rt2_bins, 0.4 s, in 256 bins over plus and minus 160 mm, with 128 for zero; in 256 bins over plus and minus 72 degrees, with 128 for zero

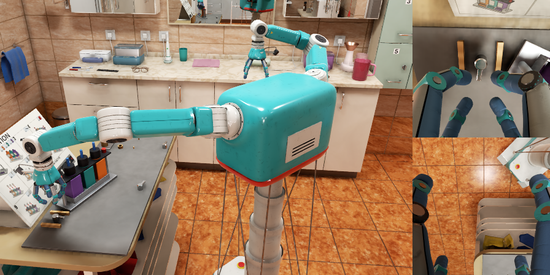R 391 -299 319, 0 0 -100, 0 100 0, 126, tips 0 -73 123, 72 0 123, 0 72 123, -72 0 123. L 339 740 105, -1 0 -100, 100 1 -1, 34, tips 0 24 123, 24 0 123, 0 -24 123, -23 0 123. Base. Camera -766 980 868, 68 -57 -47, -64 -77 0

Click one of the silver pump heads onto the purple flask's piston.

0 128 128 128 128 128 128 0 128 128 128 128 128 128 128 128 128 128 128 128 128 128 90 128 128 128 187 128 128 128 128 128 128 128 128 128 128 128 128 128 128 128
